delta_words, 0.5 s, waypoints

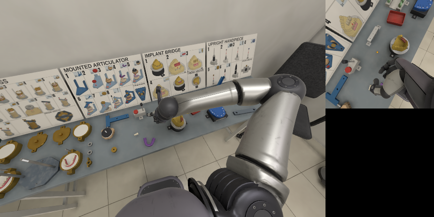R -58 474 295, -78 58 22, 62 76 21, 9, tips 15 24 91, 15 55 92, 6 37 62, -8 34 56. Base. Head -14 54. Camera 616, 0 81 59, 100 0 0

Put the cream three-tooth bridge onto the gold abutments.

R left 40 down 10 near 10 tipaway 17 ccw 35 tipright 15t500500500i500502500m500500500r500500499 B500500500
